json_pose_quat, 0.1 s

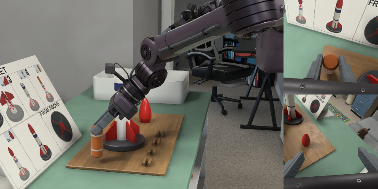R 443 -267 263, 64 56 -52, 76 -57 32, 110. L 569 318 108, 68 13 -72, 19 -98 0, 31. Camera 262 1340 459, 17 -96 -24, -98 -18 0
{"right": {"position": [0.443, -0.267, 0.263], "rotation": [0.083, -0.742, -0.456, -0.484], "gripper": 0.110}, "left": {"position": [0.569, 0.318, 0.108], "rotation": [0.036, -0.924, -0.087, -0.372], "gripper": 0.031}}

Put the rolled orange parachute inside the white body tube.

{"right": {"position": [0.443, -0.268, 0.263], "rotation": [0.084, -0.742, -0.456, -0.484]}, "left": {"position": [0.568, 0.313, 0.153], "rotation": [0.031, -0.925, -0.074, -0.372], "gripper": 0.021}}
